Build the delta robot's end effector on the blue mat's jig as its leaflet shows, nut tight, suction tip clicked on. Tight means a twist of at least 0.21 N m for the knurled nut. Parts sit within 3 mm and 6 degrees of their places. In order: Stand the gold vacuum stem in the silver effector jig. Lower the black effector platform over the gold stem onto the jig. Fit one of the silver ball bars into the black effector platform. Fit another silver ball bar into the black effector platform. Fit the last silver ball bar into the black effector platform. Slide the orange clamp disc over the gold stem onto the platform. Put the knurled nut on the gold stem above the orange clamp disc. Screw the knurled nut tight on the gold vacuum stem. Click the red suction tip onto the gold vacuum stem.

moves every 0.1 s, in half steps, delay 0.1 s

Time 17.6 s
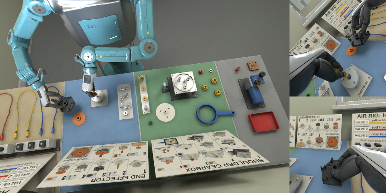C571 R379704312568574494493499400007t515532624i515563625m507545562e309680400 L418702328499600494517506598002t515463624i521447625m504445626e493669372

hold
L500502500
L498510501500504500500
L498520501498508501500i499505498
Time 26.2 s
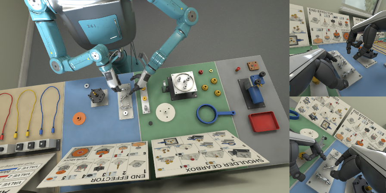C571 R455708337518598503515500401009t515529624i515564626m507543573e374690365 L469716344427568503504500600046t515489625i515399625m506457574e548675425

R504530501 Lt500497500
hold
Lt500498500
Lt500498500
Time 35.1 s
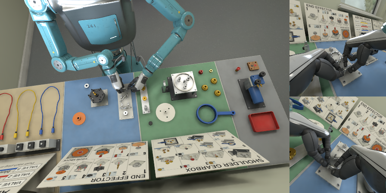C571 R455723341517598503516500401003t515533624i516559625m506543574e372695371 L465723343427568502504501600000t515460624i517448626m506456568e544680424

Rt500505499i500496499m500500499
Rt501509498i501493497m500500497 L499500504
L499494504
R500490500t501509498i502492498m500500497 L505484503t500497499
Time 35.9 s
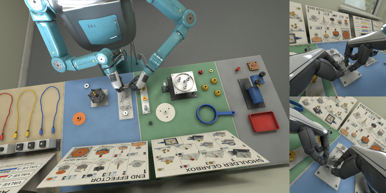C571 R455719341517598503516500401000t515535624i516557626m506544569e373694370 L467719344427568503504500600000t515460624i517449625m506456568e546677425

Rm500500497 L506490500
hold
hold
R493486496m500500497 L502498483499504496500i501503499
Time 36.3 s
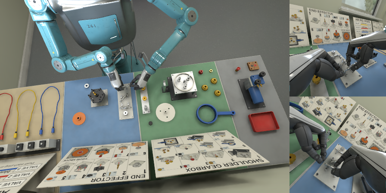C571 R455717341517598503516500401000t515535625i516557625m507544566e373693369 L469716344427568503504500600000t515461624i517449625m506456568e548675425

R483470490503500497500 L502496464499508490500
R470452481507502494500 L504492441498512484500
R459440472508502492500m500501498e468472465 L506490424497516480500t500497499
R446436463512504490500e448460456 L506486409496520476500
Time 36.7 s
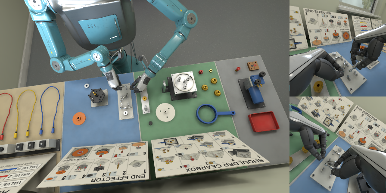C571 R452711339519598505516502401001t515535625i516557625m507544564e371692367 L470715337432573506509501600000t515461624i518449625m506456568e546675418

R431440455515506487500e437466468 L508486400497520474500
R419458448517506485500 L506488409497520474500
R412478444519506484500 L506494426496516478500
R409494442519506484500 L504508453496510487500
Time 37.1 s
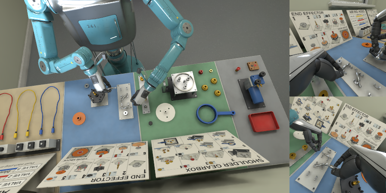C571 R439699331528595513513510401001t515535625i516557625m507545562e359686361 L472713318447584513524500597000t515461624i518449625m506456568e538673399

R412508445519506484500 L501520481
R432528457513506488500 L501516496
R455546471510504491500 L502508499
R477548486
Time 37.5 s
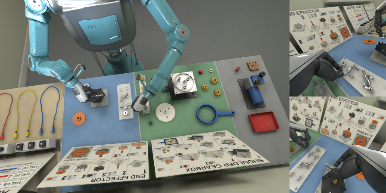C571 R422700320539589524511521403001t515535625i516557625m507545562e344685365 L472716312452587514528500596000t515461624i518449625m506456568e533672394

R490536494
R499520498
Li500502499
hold
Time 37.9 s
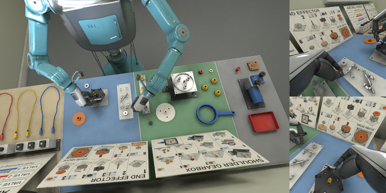C571 R419708318541588525510523403001t515535625i516557625m507545562e341687369 L473716312452587514528500596000t515461624i518449625m506456568e533672394

hold
hold
R499506502501502502500
R497512503501504504500
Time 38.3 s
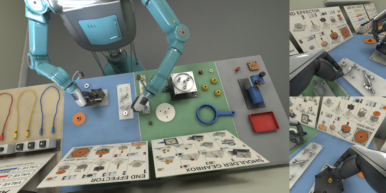C571 R419708318541588525510523403001t515535625i516557625m507545562e341687369 L473716312452587514528500596000t515460624i517449625m506456568e533672394

R499516502501504504500
R500516500
R500514500
R500512500
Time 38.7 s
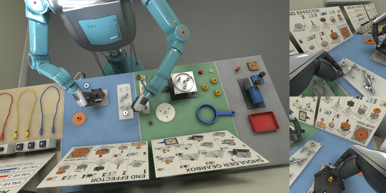C571 R419711318539588525508524403001t515535625i516557625m507545562e341688370 L473716312452587514528500596000t515460624i517449625m506456568e533672394

R500508500
hold
Ri501493498
hold
hold
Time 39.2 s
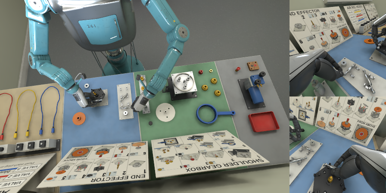C571 R419712318539588525508524403001t515535624i516557625m507545562e341689370 L473716312452587514528500596000t515460624i517449625m506456568e533672394

R500502500500502500500t501504499i500496499
Rt500499500i500499500
R500502500501502502500i500501500
R498498501t500498500i500502500
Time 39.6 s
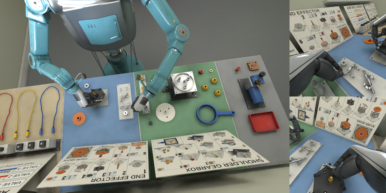C571 R419713318540588524507524403002t515534625i516558626m507545562e341689371 L473716312452587514528500596000t515460624i517449625m506456568e533672394

R497484497t500498500i500503500
R500470492t500501500i500499500
R531472485494504500500t500496500i499504500m500500502
R568486477487506504500i499504500m500497504 Li500503499
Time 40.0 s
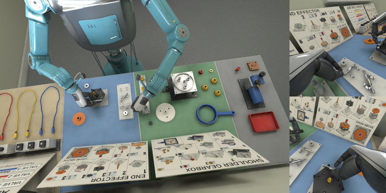C571 R418710318539589524506524403005t515533625i516560626m507545562e342688369 L472716312452587514528500596000t515460624i517449625m506456568e533672394

R596498471483506505500m500500505
R606502471481506505500m500498506e590496471
R608504472481508505500m500500507
R606504471481508505500 Li501503499
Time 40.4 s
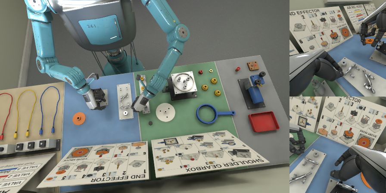C571 R436708312537592513501514401009t515529625i516564626m507543567e357688363 L473716312452587514528500596000t515460624i517449625m506456568e533672394

R596508473483506505500m499501504
R579514478485506504500
R548524487490504501500m500501502
R519528495
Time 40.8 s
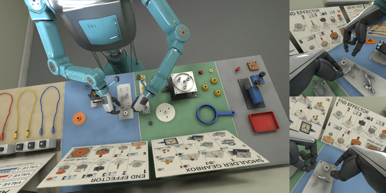C571 R455710306534594501496502400009t515529625i516564626m506543573e376685361 L473716312452587514528500596000t515460624i517449625m506456568e533672394

R502522499m500500501
hold
hold
hold
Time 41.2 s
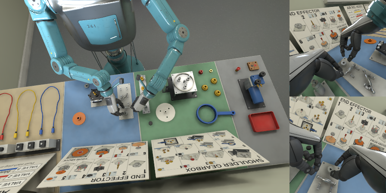C571 R458714305534594499496500400010t515529625i516564626m506544574e378686362 L473716312452587514528500596000t515460624i517449625m506456568e533672394

R497508511 L490508501
R494514522 L482516501
R493520533500498500500 L480520501
R493524533e481516514 L482518501500498500500
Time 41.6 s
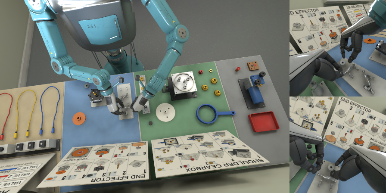C571 R457715307534594499496500400010t515529625i516564626m506544574e377688363 L471718312452587514528500596000t515460624i517449625m506456568e532673394

R499530525 L490520501
R503532512 L496520501
R505530505 L500518500
R505524503t500504500i500496500 L500516500e498498499
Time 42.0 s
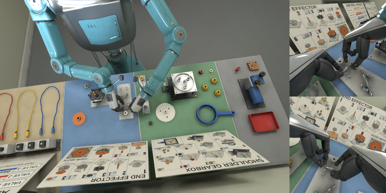C571 R457721312534594499496500400010t515529625i516564626m506544574e374691366 L468722312452587513527500596000t515460624i517449625m506456568e530675394

R502514501t500506500i500494500 L500510500e499496498
R502508499i500495500 Lt501495498i501505498
Rt500506500i500500499 Lt501494498i501507498m500500499
Rt500506499 Lm500499498
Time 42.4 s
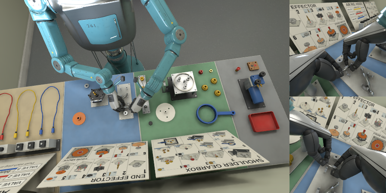C571 R458724313535594499497500400004t515533625i515560626m506544574e375691367 L468723312452587513527500596000t515461624i518449625m506456568e530675393

Rt500506500 Lt500493498
Rt500503499i500501500
Rt500505498i501496499m500500499 Lm500500499
Rt500508497i501492498m500500497 Lt501492498i500507497
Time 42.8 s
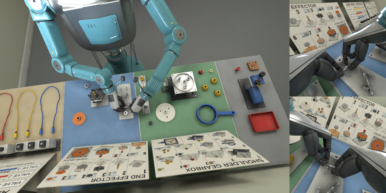C571 R458724313535594499497500400001t516536625i516561625m506544574e375691367 L468723312452587513527500596000t515461624i518450625m506456566e530675393

hold
Rm500500497
Rm500500497 L500498500i501507498
R499502498m500500497 L504490501
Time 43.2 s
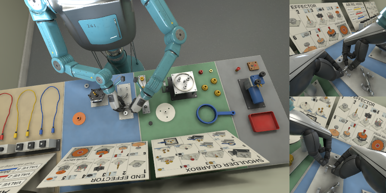C571 R458724313535594499497500400000t516537624i516559625m506544572e375691367 L468723312452587513527500596000t515461624i517450625m506456566e530675393

R498492499m500500497 L516470500
R498480501 L527454499m500500499
R500468500t500506498i500495499m500500497 L521464500t501491497i501508497m500500498
R500468500t500504499i500498500m500500497 L509486502
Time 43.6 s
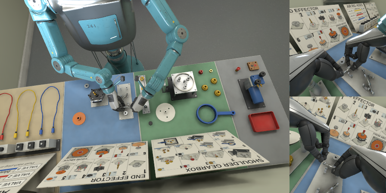C571 R457723313534594499497500400000t515537624i516559625m506544568e375691367 L471718312452587513527500596000t515460624i517450625m506456566e533673394

R502480499t500503499 Lm500499498
Rm501500500
R500500500t500502500i500498500m500500501
Rt500502500i500498499 Lt501496499i501504499m500500501
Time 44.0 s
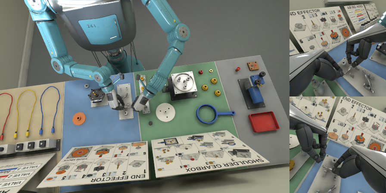C571 R458718313534594499496500400000t515540623i516557625m506544566e375690366 L472716312452587513527500596000t514460624i517450625m506455563e534672394

Rt499501501i500497501m499500508 Li501503499m500501502
Rt499502501i500497501 Lt501497499m500501503
Rt500502501 Lm500501503
R498496499t500493500i499504499m500500502
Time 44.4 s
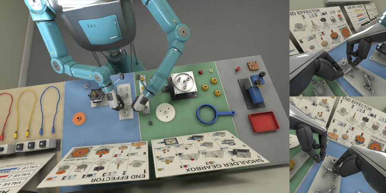C571 R457718313534594499497500400000t515541624i516555626m506544572e375690366 L472716312452587513527500596000t514460624i517449625m506456565e534672394

R492486494500498500500t500488500i499510499 Lm500500502
R486474485 Li500503499
R478466479500496500500i499507500 Lm500500501
R476472480
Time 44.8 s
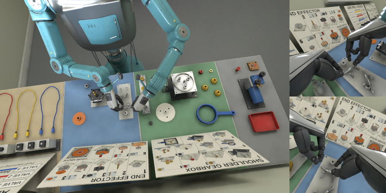C571 R456715311534594499497500400005t515532625i515562625m506544574e374689365 L472716312452587513527500596000t515461624i517449625m506456568e534672394

R484496488
R495516495
L500500500i501503499
R501506502
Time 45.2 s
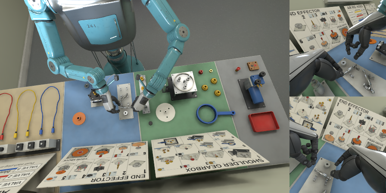C571 R453714308534594500499500400009t515530625i515564625m506544574e372688363 L472716312452587513527500596000t515460624i517449625m506456568e534672394

hold
hold
L491508498500496500500
R502502499 L482518497500492500500
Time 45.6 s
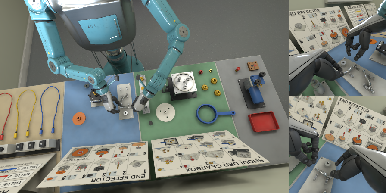C571 R453714309534594500499500400009t515530625i515564625m506544574e372688364 L472716312452587513527500596000t515460624i518449625m506456568e534672394

R510510507e504500499 L479520498500492500500t500497499
R521518515 L483518498500494500500
R521528517 L490518501500496500500
R516536512 L496518501i500502499
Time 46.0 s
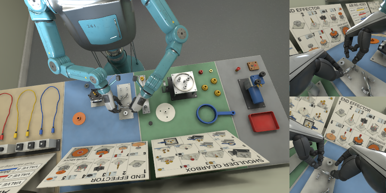C571 R455716310534594500499500400009t515530625i515564625m506544574e373689364 L469720312452587511522500597000t514460624i518449625m506456568e532674394

R508536506 L500518500
R503532503t500504500i500498500 L500516500
R501520502t500506500i500496500 L500510500
R500508500t500506500 L500506500t501496498i501506498
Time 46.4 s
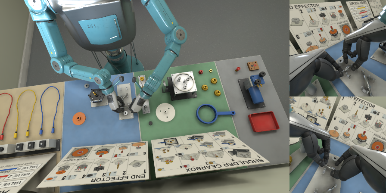C571 R457723312534594500499500400008t515530625i515564625m506544574e374691366 L468723312451587511521500598000t514460624i517449625m506456568e531675394

Rt500506500i500495500 Lt501494498i501507498m500500499
Rt500501499i500495500 Lm500500498
R499504498i501495500
Rt500505498i500498499 Lt501493498i501507497
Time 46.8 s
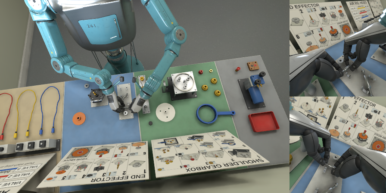C571 R457724312534594500499500400001t515535625i516559626m506544574e374691367 L468723312451587510521500598000t515460624i518450625m506456567e530676394

Rt500510498i501495498m500500498
Rt501512497i501494497m500500497
Rt500510498 Li500507498
Rm500500497
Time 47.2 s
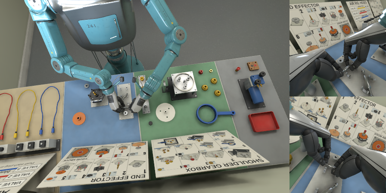C571 R457724312534594500499500400000t515536624i516558625m506544573e374691367 L468723312451587510521500598000t515460624i518450625m506456566e530676394

Rm500500497 L500498500
R499500498i501493498m500500497 L504490501
R499490498 L516470500
R499478498m500500497 L527454499t501491498m500500499
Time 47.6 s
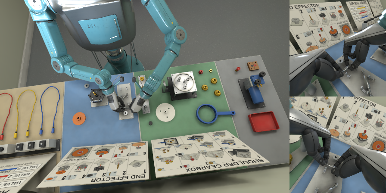C571 R457724312534594500499500400000t515537625i516558625m506544569e374691367 L468722312451587511522500598000t514461624i517450625m506456566e531675394

R500468500t501505498i501495498m500500497 L520464499m500499498
R500470500t501503499i501496499m500500497 L508486500i501508497
R500482500m500500499 Lm500499498
R500492500t501504499i500497499m500500501
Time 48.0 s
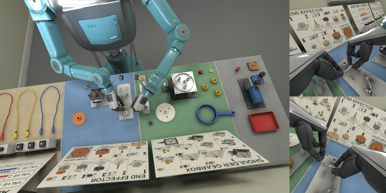C571 R457719312534594500499500400000t515536625i516559625m506544566e374690365 L472716312451587511521500598000t514460624i517450625m506455564e534672395

hold
Lt502496499i501504499
Li501503499m500501502
R496492501500496500500 L497500505499498502500t501498499i500501500m500501503
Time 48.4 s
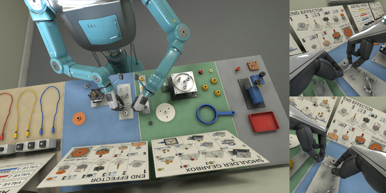C571 R457718312534594500499500400000t515536625i516559625m506544567e375690365 L472716312451587511521500598000t514460624i517450625m506455563e534672395

R488478503499490498500 L496500516495494505500t500505500i499493501m500501505
R477456506497484497500e460488484 L494502531491490511500t500513500i498482502m500501508
R466436512497478497500 L490502544486486516500t501515500i499481501m500501508
R456422514496470495500 L486502556483482521500i499482500m500500506
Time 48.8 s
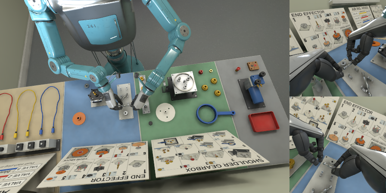C571 R455713313535594501505499400000t515536625i516559625m506544567e370689364 L471716314448585506517504598000t514464624i516446626m506456569e536674399

R450416516498464492500 L483500565482480524500i499490499
R447424517498462492500t501506499i501495499 L483500565482480524500i499498498
R447438517498462492500t501507498i501494498m500500499 L483500559481482522500
R444458516496462493500i501493498m500500498 L487506543486486516500
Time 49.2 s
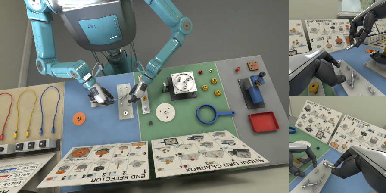C571 R445697316539592507528496404000t515537625i516559625m506544567e356684360 L468716326436575487502518598018t515476624i515429627m506456574e540681416

R444474516496460493500t501507498i501492498 L492516525493492510500
R445486517498460492500m500501498 L497518511497496505500
R447494517497462490500m500501498
R446500515497462490500
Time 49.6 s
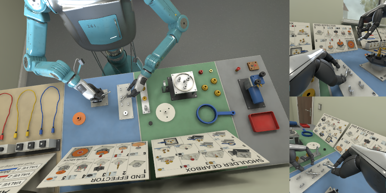C571 R433690320540590516553491416000t515537625i516558625m506544565e341680362 L466718332431569478493525597017t515476624i515431625m506456574e538688427

R444502516498462492500
R444500516498462492500 L500502500t500499500
R447500517496462493500
R449510516496462493500
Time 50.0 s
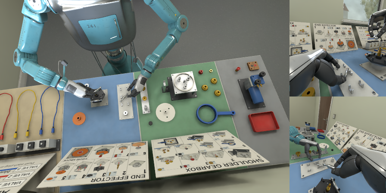C571 R422690324540588524573485434000t515537625i516558625m506545564e329677367 L466718332431569477493525597017t515476624i515431625m506456574e538688427

R449528516498462492500
R456550514498466492500
R470570510499476496500
R485570506499488498500
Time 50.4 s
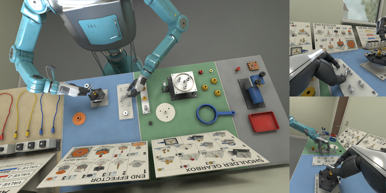C571 R411696327538587532587479455000t515537625i516558625m506545564e324677371 L466718332431569477493525597016t515475624i515431625m506456574e538688427

R494554502t500505498i501497499m500500499
R498532501498498501500
Rt499501501i500500502m500498511
hold
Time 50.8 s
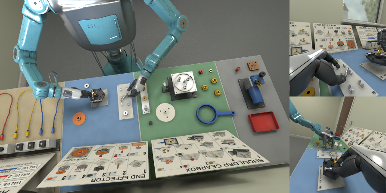C571 R409707328537587534589478461000t516542623i517554624m506545563e325681374 L466718332431569477493525597016t515475624i515431625m506456574e538688427

R500500500t499501501i499497501
Ri500496499
Rt501504499i501494498m500501500 L500502500
R500498500496498501500t500501499i500499499 L499510498
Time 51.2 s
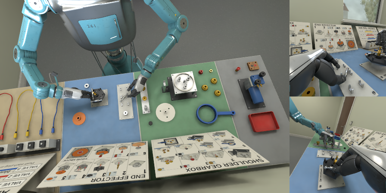C571 R409707328536587533589478461000t515541625i516553626m506543574e325681374 L466718332431569477493525597016t515475624i515431625m506456574e538688427

R502494501492494502500t500494499i499508500 L497520497
R505490503485488504500t500490499i499510500m500500501 L496524495
R505488505481484505500i498512500 L497520497
R506484507477482506500t500493500i499509500 L497514497
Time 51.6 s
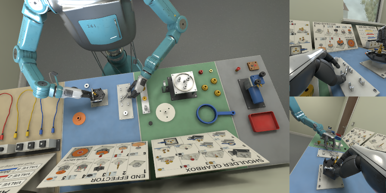C571 R409706328534589530591477466000t515536624i516555626m506544574e325680373 L465721332431569477493525597016t515475624i515431625m506456574e537689426

R506484507473480507500 L497508497
R508486508471480508500 L494502493
R507492509473480507500 L492502492
R507498509473478507500 L491502490t499501500
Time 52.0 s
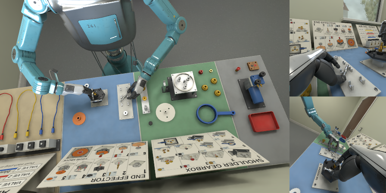C571 R411704329525595516596477483009t515529624i515564626m506544575e325679371 L464723331431569477493525597016t516475624i515431625m506456574e535690426

R507502509471478508500 L492502492
R508506508471480508500 L490502493t498501500
R506506507473480507500 L492502492
R506506507477482506500 L494500493
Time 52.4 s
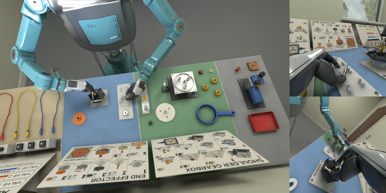C571 R412704330519598500598481503010t515529624i515564626m506544575e326678370 L463723329431569478493525597016t516475624i515431625m506456574e534691424

R504504505481484505500
R503502503485488504500 L501496502t498501500
R502502501490492503500 L504488505t498498500i500502500
L506476507t500496500i500505500e514490504
